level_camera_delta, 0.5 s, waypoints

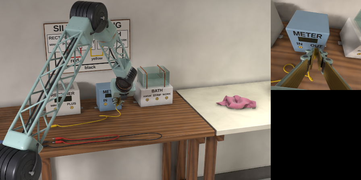R -103 881 2137, -17 69 70, 97 0 24, 11. Base. Camera 948, 0 35 93, 100 0 0

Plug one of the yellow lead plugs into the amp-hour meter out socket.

R498500508502500500489 B500500500
